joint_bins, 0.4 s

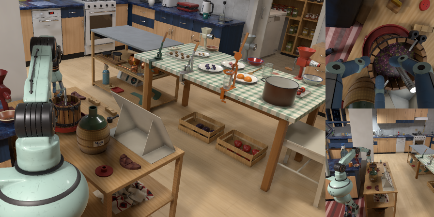R joints 0 58 53 4 58 55, 700 9 253, 12 5 -99, 54 -84 2, 39, tips 0 -28 147, 24 14 147, -24 14 147. Torso joints 321. Base. Camera -1025 -172 1021, 87 -23 -44, -21 -97 8

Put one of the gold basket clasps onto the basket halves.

128 129 127 128 128 128 71 128 128 128 128 128 128 128 128 128 128 167 152 127
